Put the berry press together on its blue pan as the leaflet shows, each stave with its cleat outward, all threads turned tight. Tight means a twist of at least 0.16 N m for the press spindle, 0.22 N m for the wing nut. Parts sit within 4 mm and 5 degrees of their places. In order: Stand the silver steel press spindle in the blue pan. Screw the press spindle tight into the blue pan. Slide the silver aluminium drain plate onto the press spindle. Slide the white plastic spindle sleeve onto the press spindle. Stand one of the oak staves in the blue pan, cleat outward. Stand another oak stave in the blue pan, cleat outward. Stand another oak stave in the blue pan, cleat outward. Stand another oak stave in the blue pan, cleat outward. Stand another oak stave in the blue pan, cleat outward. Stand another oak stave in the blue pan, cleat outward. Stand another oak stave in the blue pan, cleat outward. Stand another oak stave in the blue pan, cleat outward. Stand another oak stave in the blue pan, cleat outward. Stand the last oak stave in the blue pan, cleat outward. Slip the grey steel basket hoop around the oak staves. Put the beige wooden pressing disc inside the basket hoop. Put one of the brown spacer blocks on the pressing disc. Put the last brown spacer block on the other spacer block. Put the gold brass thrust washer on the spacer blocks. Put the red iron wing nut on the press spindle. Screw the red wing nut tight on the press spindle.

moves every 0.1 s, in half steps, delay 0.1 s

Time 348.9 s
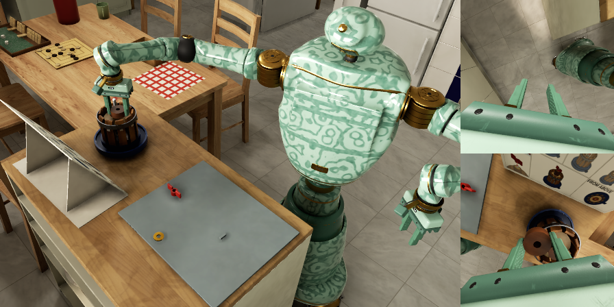C542 R411708537499600500401499512048e467669580 L630724423499600500481500598039e700673441

R486474548
R492488526
R497494508
hold
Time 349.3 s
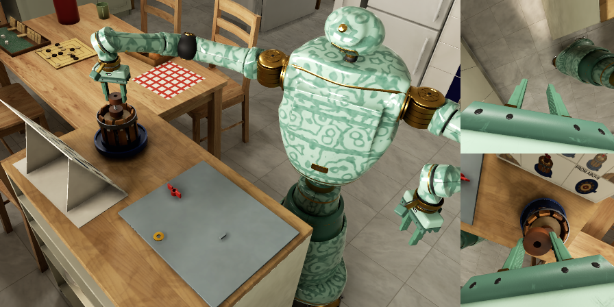C542 R408704546499600500401499512048e468668582 L630724423499600500481500598039e700673441

hold
R495502513
R487504525
R482504534
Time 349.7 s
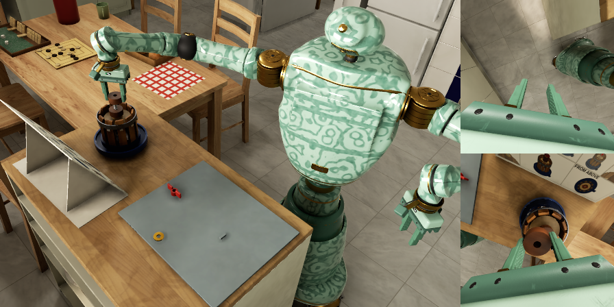C542 R407704547499600501401499512048e468668582 L630724423499600500481500598039e700673441

R482504534
R488504523500500500500
R494506511
R499508503
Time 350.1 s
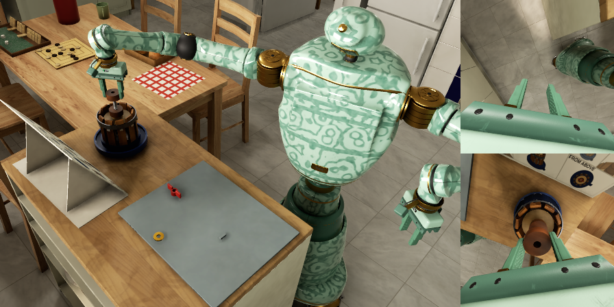C542 R404705553500600500401500512048e468668582 L630724423499600500481500598039e700673441

R501508502
R501506502
R501506502
R500508500
